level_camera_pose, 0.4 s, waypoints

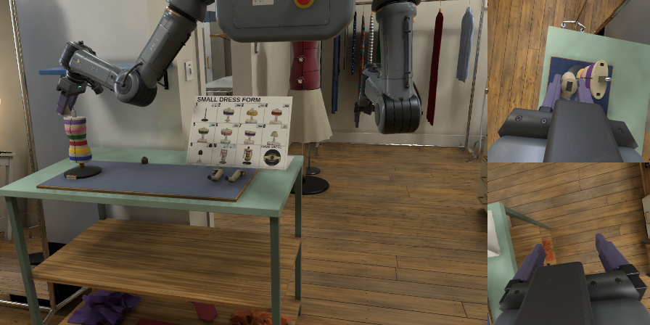R 442 330 1472, 14 87 48, 96 0 -28, 94. L -645 245 1498, -50 85 17, 29 -2 96, 29. Base. Camera 1327, -1 30 95, 100 4 0
R611583618514587548596500472094 L339561624450585517529498596029 B500500500

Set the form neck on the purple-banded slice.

L337552638449585515527499596000
